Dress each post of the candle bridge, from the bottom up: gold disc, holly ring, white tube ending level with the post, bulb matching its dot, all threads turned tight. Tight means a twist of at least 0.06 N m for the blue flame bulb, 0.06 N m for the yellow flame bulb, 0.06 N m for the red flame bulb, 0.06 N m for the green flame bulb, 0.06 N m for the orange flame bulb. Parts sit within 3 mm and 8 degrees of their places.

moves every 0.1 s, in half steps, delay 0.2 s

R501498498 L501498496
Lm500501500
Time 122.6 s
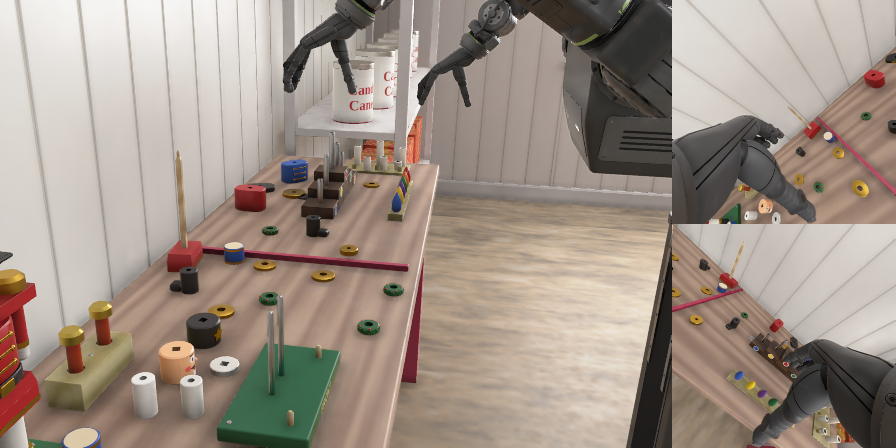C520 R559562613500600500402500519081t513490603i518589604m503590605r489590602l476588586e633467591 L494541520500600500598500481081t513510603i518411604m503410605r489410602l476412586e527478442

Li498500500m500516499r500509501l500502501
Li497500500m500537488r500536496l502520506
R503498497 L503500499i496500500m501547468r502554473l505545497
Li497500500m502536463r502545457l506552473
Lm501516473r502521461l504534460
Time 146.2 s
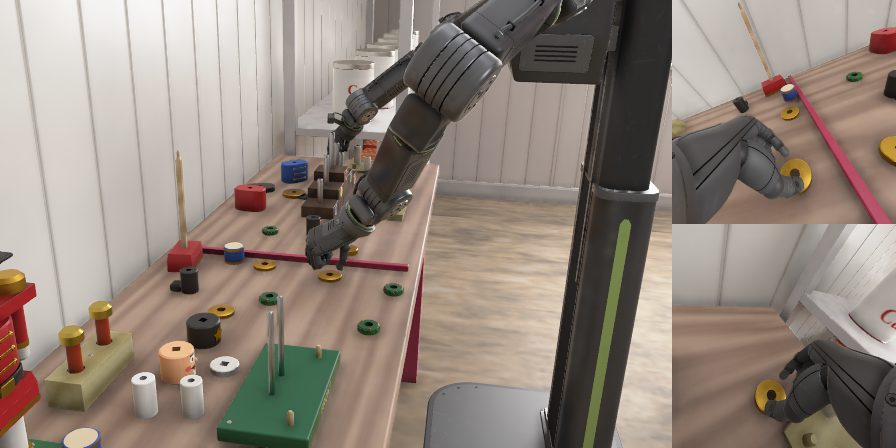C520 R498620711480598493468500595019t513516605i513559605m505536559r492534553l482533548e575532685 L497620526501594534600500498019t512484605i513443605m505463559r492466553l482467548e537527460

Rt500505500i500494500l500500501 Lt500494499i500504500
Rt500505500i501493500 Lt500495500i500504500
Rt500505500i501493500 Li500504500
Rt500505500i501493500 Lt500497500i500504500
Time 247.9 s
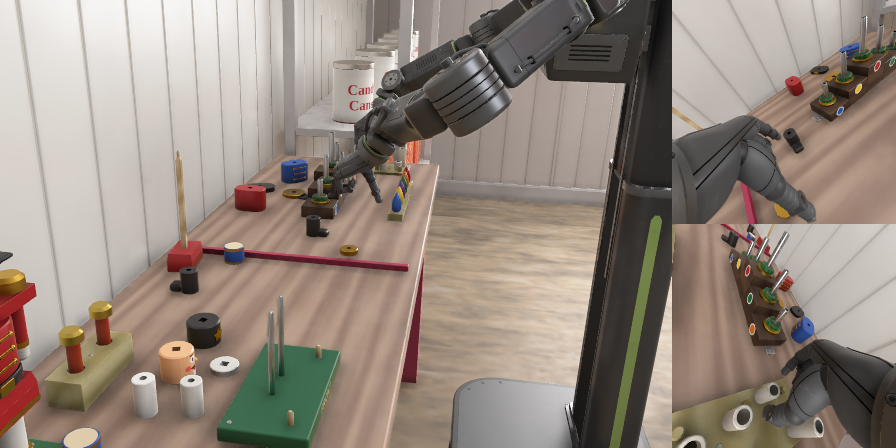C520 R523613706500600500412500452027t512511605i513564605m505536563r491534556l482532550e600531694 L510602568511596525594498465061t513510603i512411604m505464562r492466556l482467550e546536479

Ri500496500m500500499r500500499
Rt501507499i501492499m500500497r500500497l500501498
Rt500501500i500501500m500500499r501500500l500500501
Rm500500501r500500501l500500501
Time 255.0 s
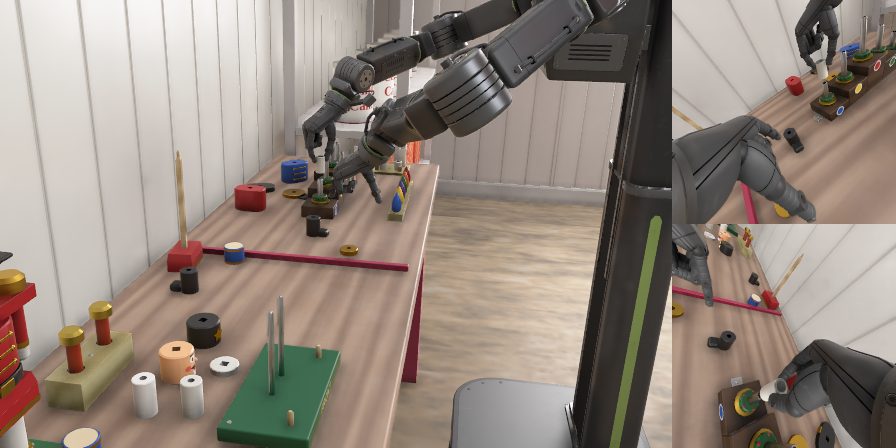C520 R492594615501600500413501451008t513524605i513553605m505537556r492535550l482534545e567532673 L510602568511596525594498465061t513510603i512411604m505464562r492466556l482467550e546536479

Rt502506498r500501499
hold
R504500501
hold
hold
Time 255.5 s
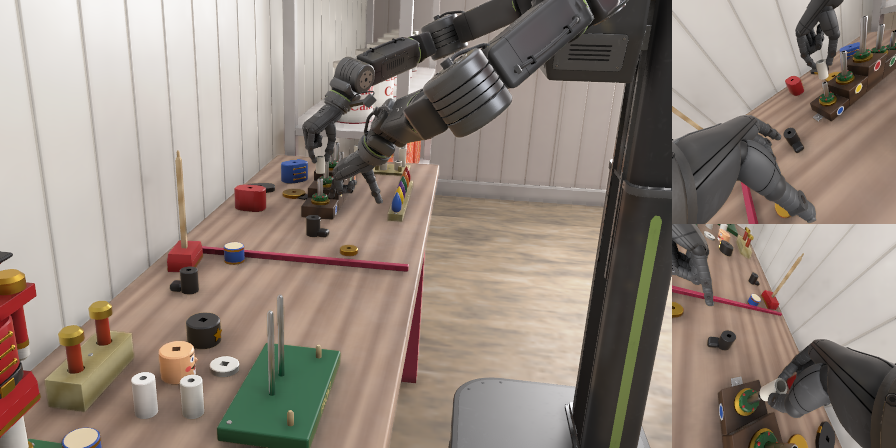C520 R492594615501600500413501451008t513524604i513553605m505537556r492535549l482534545e567532673 L510602568511596525594498465061t513510603i512411604m505464562r492466556l482467550e546536479

R502498501
R502498501
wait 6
Rt499506499
hold
hold
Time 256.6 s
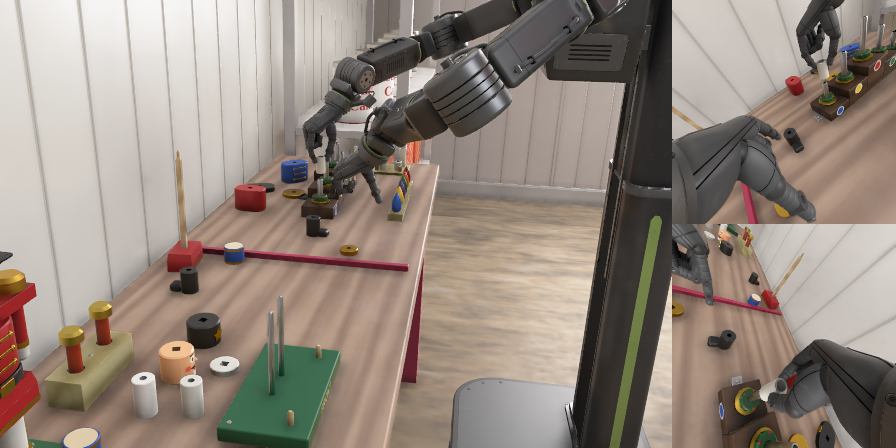C520 R492595615501600500413501451008t514524604i513553605m505537556r492535549l482534545e567532674 L510602568511596525594498465061t513510603i512411604m505464562r492466556l482467550e546536479

hold
hold
hold
R503508499
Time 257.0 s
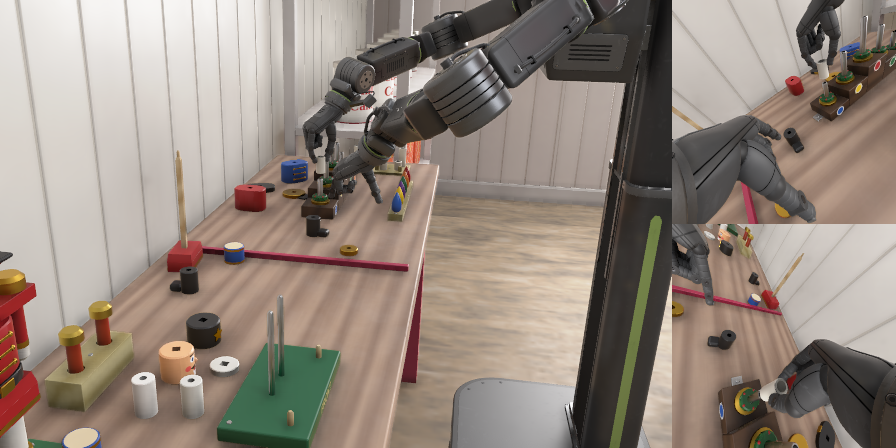C520 R492595615501600500413501451008t512524604i513553605m505537556r492535549l482534545e567532674 L510602568511596525594498465061t513510603i512411604m505464562r492466556l482467550e546536479

R501518498501500503500
R501524498
R501524498
R503528499
R504536501t502507499
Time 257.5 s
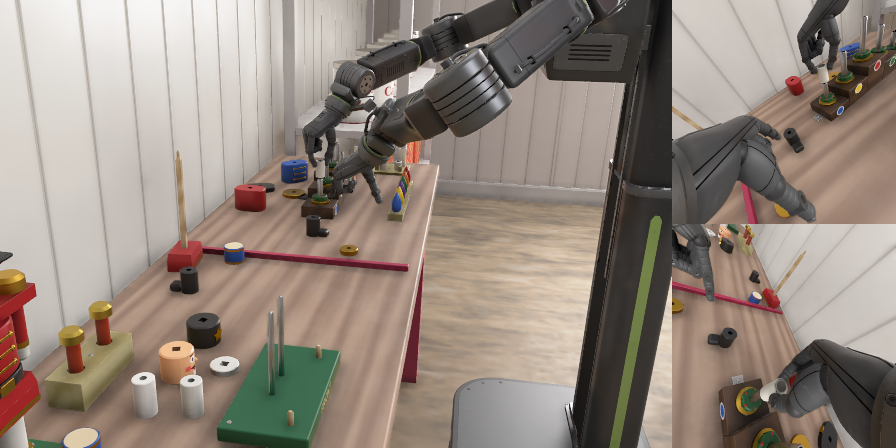C520 R491598615500600500413501451008t512524604i513553605m505537556r492535549l482534545e567534673 L510602568511596525594498465061t513510603i512411604m505464562r492466556l482467550e546536479

R504546501
R502550501
R503538499
hold
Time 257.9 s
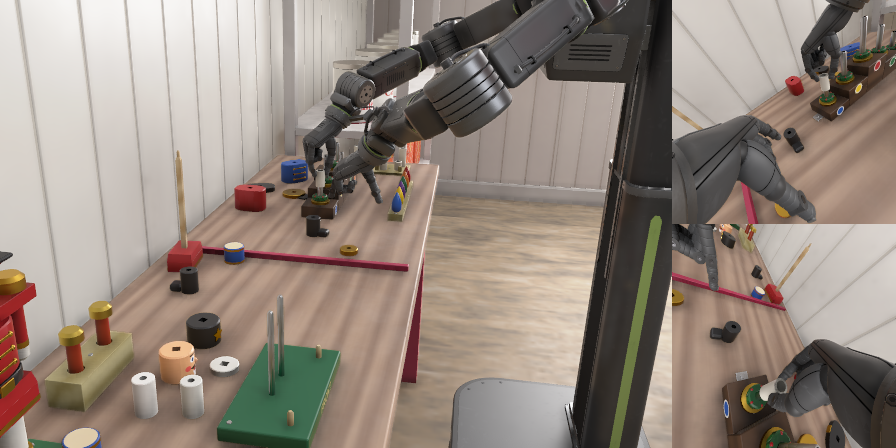C520 R492605615500600500413501451008t513525605i513553605m505537556r492535549l482534545e567537670 L510602568511596525594498465061t513510603i512411604m505464562r492466556l482467550e546536479

hold
hold
R502500501
hold
hold
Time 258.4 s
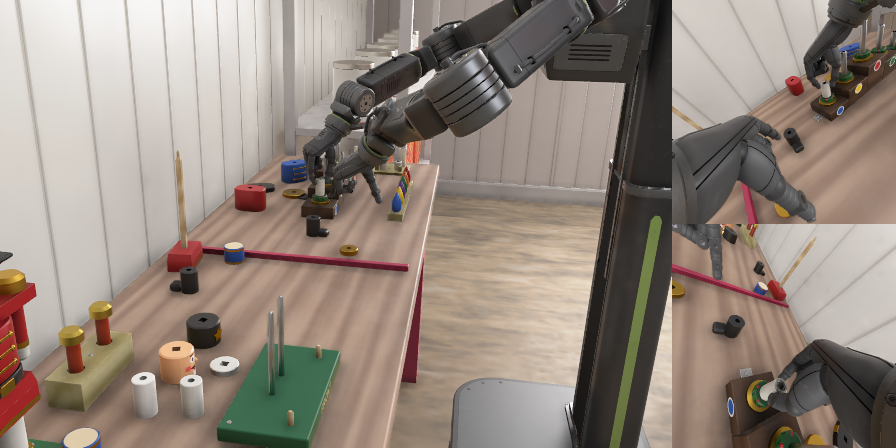C520 R491608615500600500413500451008t513525605i513553605m505537556r492535549l482534545e568539670 L510602568511596525594498465061t513510603i512411604m505464562r492466556l482467550e546536479

hold
Rt500506498
hold
hold
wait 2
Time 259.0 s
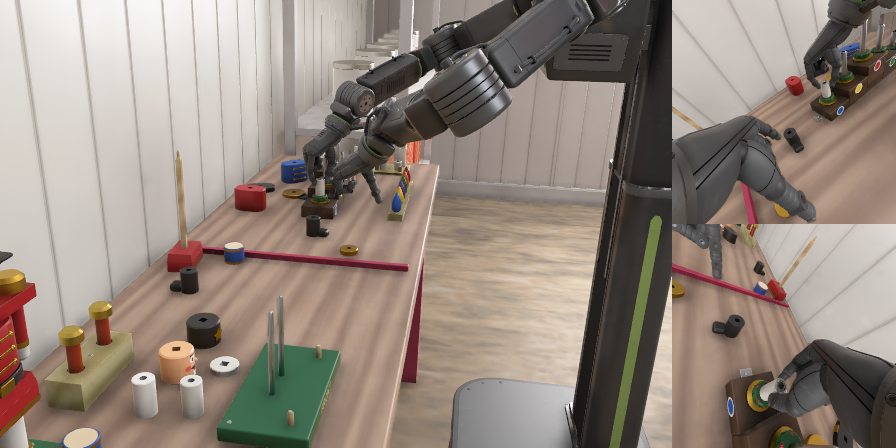C520 R491608615500600500413500451008t513525604i513553605m505537556r492535549l482534545e568539669 L510602568511596525594498465061t513510603i512411604m505464562r492466556l482467550e546536479

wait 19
Rt499504499i500496499
R503496499t500501500i500499500
Rt500499500i500501500
R502492501t500498500i500502500
R504476501t500498500i500502500e496484507
R505454504500502500500t500497500i500503500e498474518
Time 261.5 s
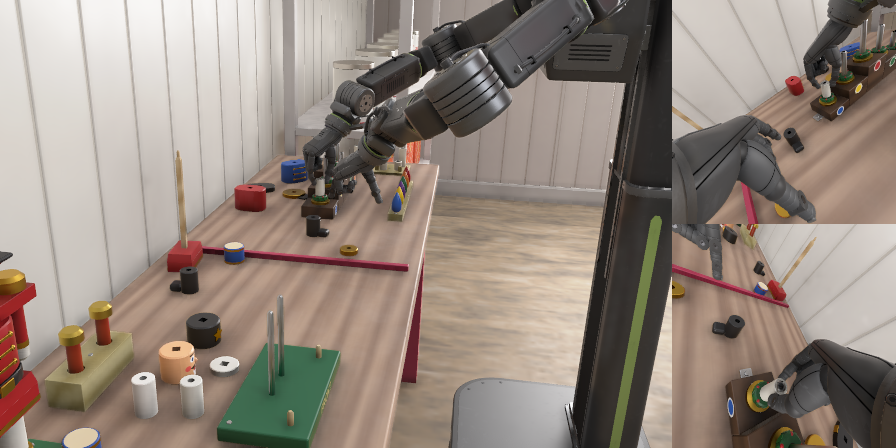C520 R492607615500600500413500451010t513523605i513555605m505537556r492535549l482534545e568538670 L510602568511596525594498465061t513510603i512411604m505464562r492466556l482467550e546536479

R516426516500506500500t500493500i500507500m500500502r500500502l500500501
R532410531500512500500i500507500l500500502
R556422556500520500500m500500505r500500503l501499504
R578450576500528500500m500500505l501498503 L502498501
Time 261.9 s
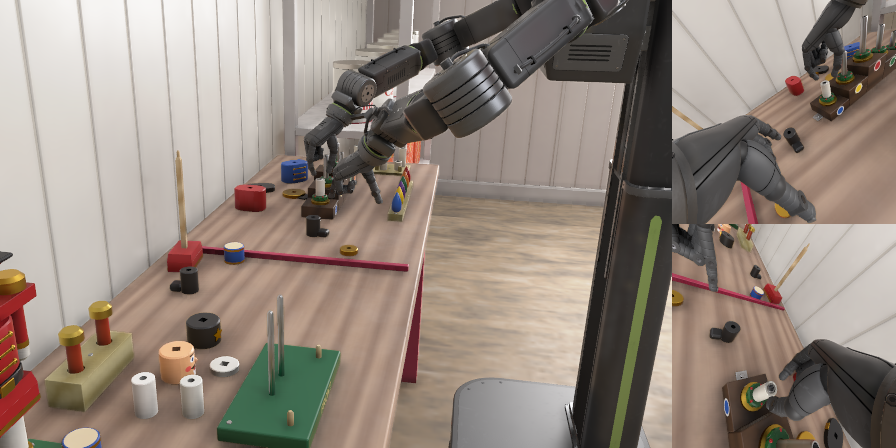C520 R493598617500600501411500454019t513517605i513561606m505537557r492535551l482534546e569534675 L510602568511596525593498465061t513510603i512411604m505464562r492466556l482467550e546537479

R592480591500534500500
R598500599500538500500r500500502l500500501
R597508603498540499500l500500501
R595514609499542497500e602478554
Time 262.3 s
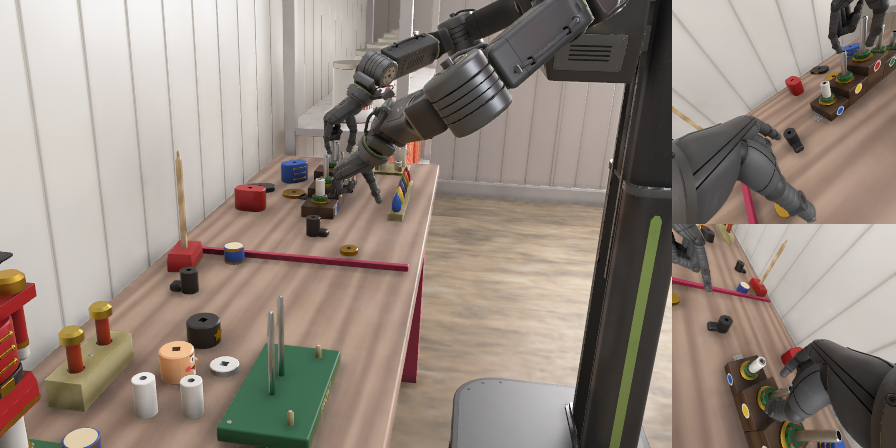C520 R506592630500600500405500470022t513516605i513563606m505537562r492535553l482533549e583531687 L510602568511596525594498465061t513510603i512411604m505464562r492466556l482467550e546537479

R588514612501542498500r500499501l500500501e598468549
R579516618501544498500
R566516622500544500500
R553516629500546500500r500499501
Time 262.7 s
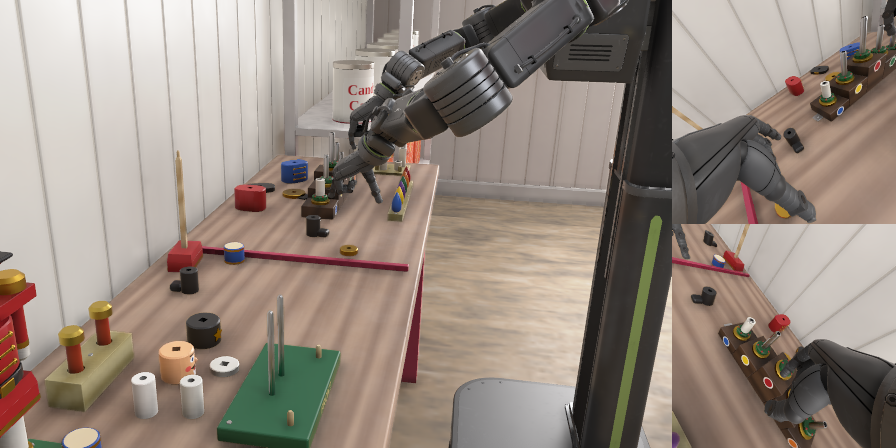C520 R520594649500600500400500493022t513515605i513563606m505537562r492535555l482533550e600527696 L510602568511596525594498465061t513510603i512411604m505464562r492466556l482467550e546536479

R539516632500546500500
R527516637503546499500
R512516638503546499500
R499514639503544499500
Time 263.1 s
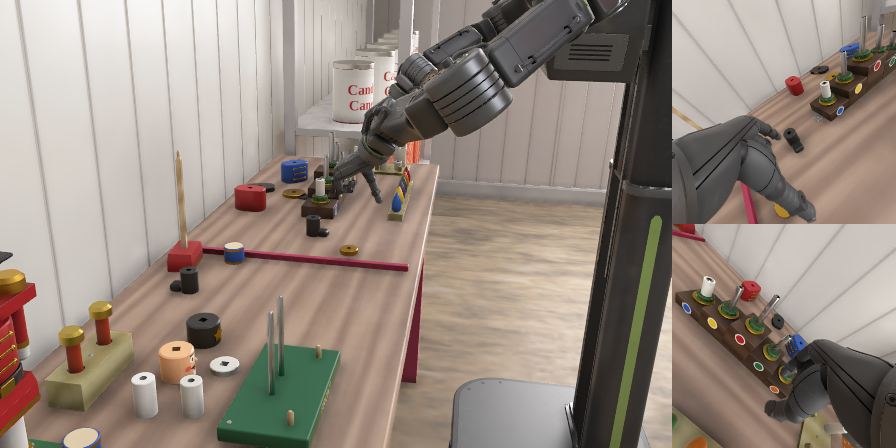C520 R527597670500600499402500519022t513515605i513563606m505537562r492534555l482533550e611522700 L510602568511596525594498465061t513510603i512411604m505464562r492466556l482467550e546536479

R487514637500544500500
R477512636500542500500
R469512635502542501500
R463514633502540501500e459516491
